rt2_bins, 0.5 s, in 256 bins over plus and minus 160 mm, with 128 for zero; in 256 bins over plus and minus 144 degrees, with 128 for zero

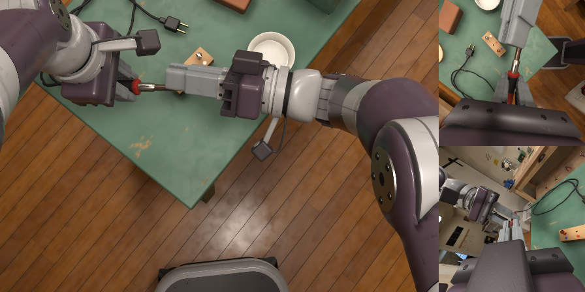R 546 22 168, 29 95 -12, 61 -27 -74, 8. L 548 97 142, -3 -24 -97, -98 19 -2, 19. Camera 339 -13 824, 16 -2 -99, -11 -99 0

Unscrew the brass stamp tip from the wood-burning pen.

0 125 119 130 128 128 128 255 129 134 126 129 128 128 255
